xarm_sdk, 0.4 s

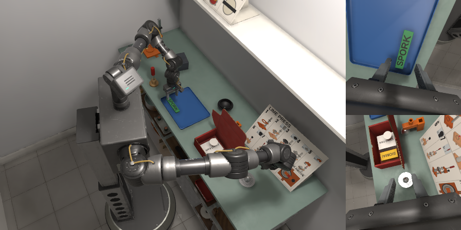R 681 -185 260, -15 47 -87, 95 31 0, 39. L 343 441 105, 0 0 -100, -94 -34 0, 58. Base. Camera 129 -714 1531, 11 57 -81, 98 -19 0
right.set_servo_cartesian([681.3, -185.4, 259.9, -180.0, -29.3, 108.0])
right.set_gripper_position(302)
left.set_servo_cartesian([343.5, 440.9, 104.9, -180.0, 0.0, -70.0])
left.set_gripper_position(445)
base.move(0.0, 0.0, 0.0)

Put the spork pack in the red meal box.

right.set_servo_cartesian([681.3, -185.2, 259.9, -179.9, -29.3, 108.0])
left.set_servo_cartesian([345.9, 438.4, 70.8, -180.0, 0.1, -70.5])
